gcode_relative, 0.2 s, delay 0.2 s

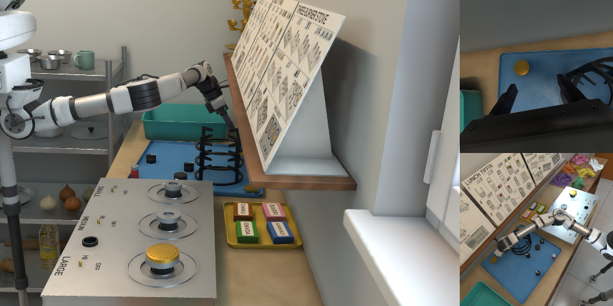R 865 332 148, 50 6 -86, 11 -99 0, 81. Base. Camera 767 -1458 667, 5 94 -33, 100 -4 5

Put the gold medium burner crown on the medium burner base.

G91 G1 X15.1 Y19.4 Z-28.9 A0.3 B-0.5 C0.4 S80.9
